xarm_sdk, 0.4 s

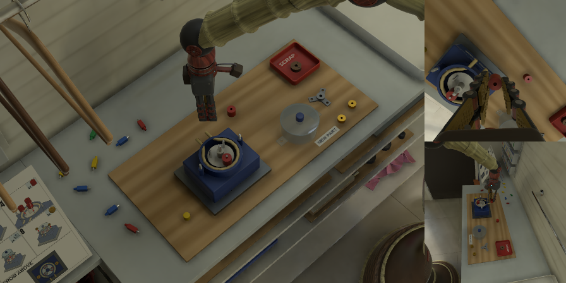R 692 310 178, 0 -1 -100, 61 -79 1, 22. Camera -20 1000 1563, 39 -38 -84, -76 -64 -7
arm.set_servo_cartesian([691.6, 310.4, 178.2, 179.5, 0.3, 37.9])
arm.set_gripper_position(143)

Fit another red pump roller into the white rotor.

arm.set_servo_cartesian([633.4, 375.4, 189.0, 180.1, 0.6, 49.3])
arm.set_gripper_position(96)
